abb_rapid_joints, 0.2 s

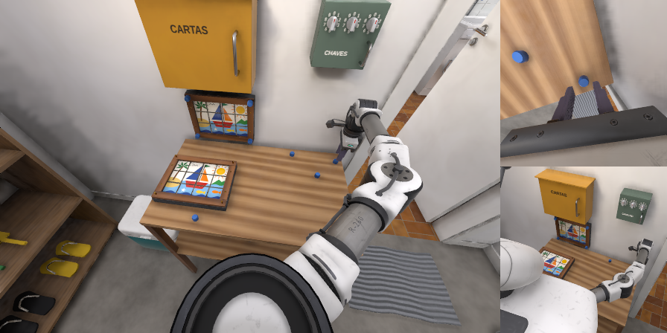R joints 55 88 -98 45 -85 83 -86, 823 -372 52, 2 1 -100, 97 -25 1, 34. Torso joints 647. Base. Camera 248 1 635, 65 1 -76, 2 -100 0
MoveAbsJ [55.2,88.4,-97.6,44.8,-84.7,82.7,-86.0], vmax, fine, tool0;
g_MoveTo 33.9;
Set_torso [647.0];
Set_base [0.0,0.0,0.0];

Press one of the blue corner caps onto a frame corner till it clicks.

MoveAbsJ [55.1,88.4,-97.7,44.6,-84.9,82.6,-86.1], vmax, fine, tool0;
